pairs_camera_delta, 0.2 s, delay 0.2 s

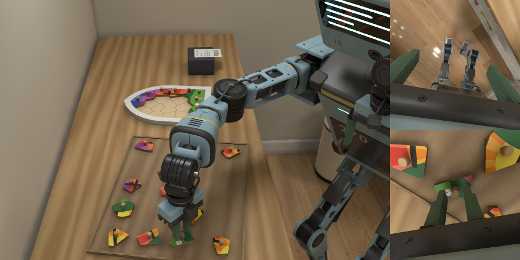R -34 260 1109, 1 80 60, 70 -43 57, 27. L 399 49 975, 1 80 60, -66 -45 60, 110. Base. Camera 915, -1 -80 -60

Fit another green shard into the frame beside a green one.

R: position x=+1 y=+9 z=+6 | base forward=+0 left=+0 turn_left=+0.0
